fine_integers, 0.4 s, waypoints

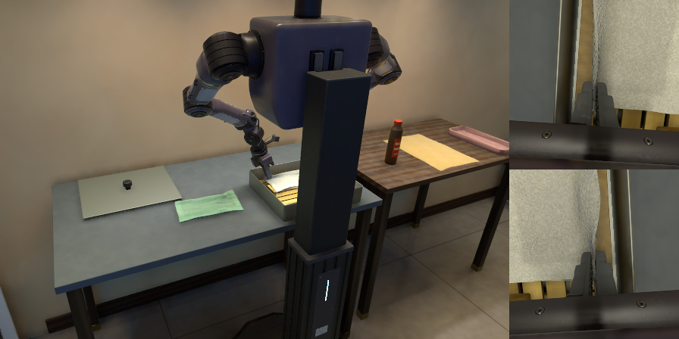R 420 -314 869, 0 34 -94, 100 0 0, 4. L 421 -105 869, -1 -34 -94, -100 0 1, 4. Base. Camera -864 597 1630, 80 -40 -45, -43 -90 2
42035,-31352,86891,-20285,-20305,-3580,415,42118,-10524,86946,20276,-20314,3517,393,0,0,0

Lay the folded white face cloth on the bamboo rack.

42131,-31439,86889,-20350,-20334,-3602,2815,42330,-10453,86955,20310,-20345,3558,2793,-5,-4,-3
